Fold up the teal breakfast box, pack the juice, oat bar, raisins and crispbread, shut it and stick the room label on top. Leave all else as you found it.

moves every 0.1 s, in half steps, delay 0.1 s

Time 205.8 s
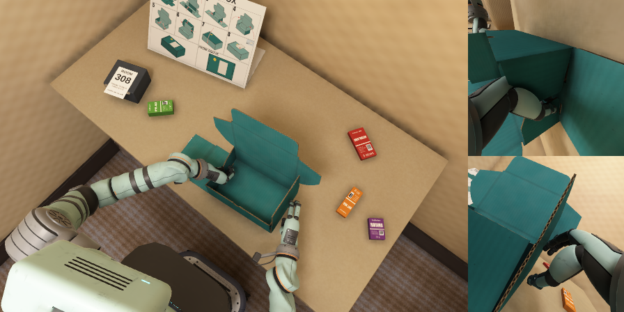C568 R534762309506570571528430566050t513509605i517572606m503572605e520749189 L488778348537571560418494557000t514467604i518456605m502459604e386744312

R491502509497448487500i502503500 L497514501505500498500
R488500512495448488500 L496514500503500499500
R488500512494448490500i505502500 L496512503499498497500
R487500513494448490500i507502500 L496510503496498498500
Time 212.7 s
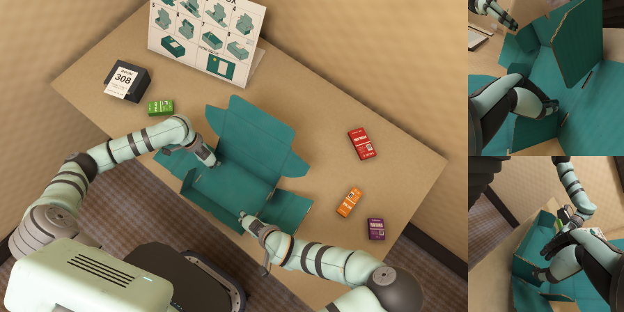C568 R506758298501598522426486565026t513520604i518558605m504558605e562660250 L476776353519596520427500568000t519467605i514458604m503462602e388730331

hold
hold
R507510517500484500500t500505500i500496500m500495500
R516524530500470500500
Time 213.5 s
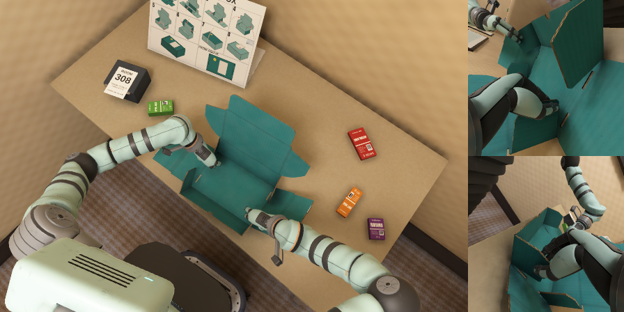C568 R510765304497598522417486554014t513526604i517553605m504552605e566671247 L477776353519596520427500568000t519467604i514458604m503462602e388730331

R497502501t500504500i500495500m500495500
R498500499t500504500i500495500m500495500
Rt500505500i500495500m500495500
R497498501t500505500i500495500m500495500
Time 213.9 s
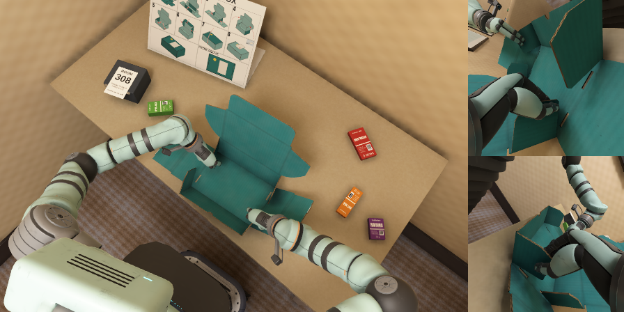C568 R510766305498598522417486554004t513530605i517547605m504546605e566674247 L476776353519596520427500568000t519467604i514458604m503462602e388730331

Rt500505500i500495500
Rt500506497i500496498m500498498
R501498503t501514494i499493496m500496497
R503500508t502519491i499490494m500495496
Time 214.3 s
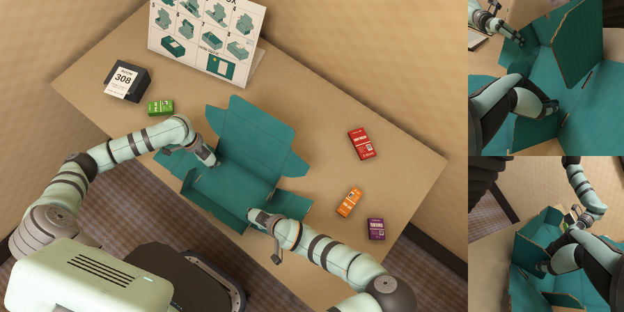C568 R510766305498598522417486554000t513532605i518544606m503544605e566674248 L476776353519596520427500568000t519467604i514458604m503462602e388730331

R505502512499500502500
R507504512i500489496m501493497
R511506514497500501500t502517493
R510508516t502516493i499489495m501492496
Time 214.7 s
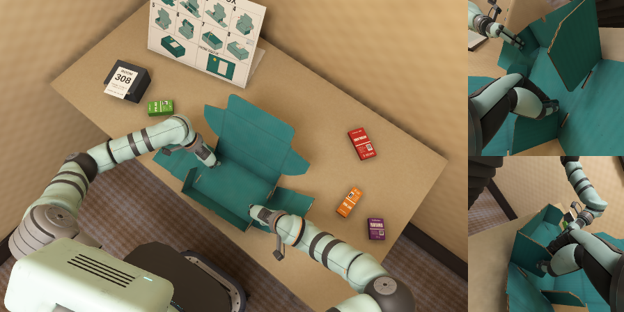C568 R512767308497598521417486554000t513534604i518545605m503545605e566676247 L476776353519596520427500568000t519467604i514458604m503462602e388730331

R510512516499500502500
R511514514499500502500
R510514512497500501500
R508514511e499528497
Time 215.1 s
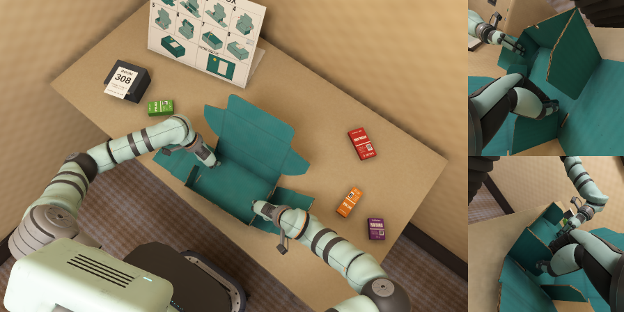C568 R514770312495598519417486554000t513534604i517544605m503544605e566681247 L476776353519596520427500568000t519467604i514458604m503462602e388730331

R505512509
R504510506500500500500
R503508504 L498498499500498500500
R502508501 L496498500501496498500
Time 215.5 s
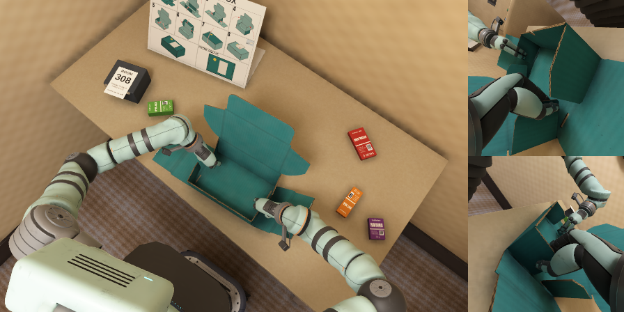C568 R515772314495598518417486554000t513534604i517544605m503544605e566685246 L476776353519596520427500568000t519467604i514458604m503462602e388730331

R500508500 L492498503501494498500
R499506497 L489498504503490499500
R497504496 L487500503503488499500
L487500505501488498500
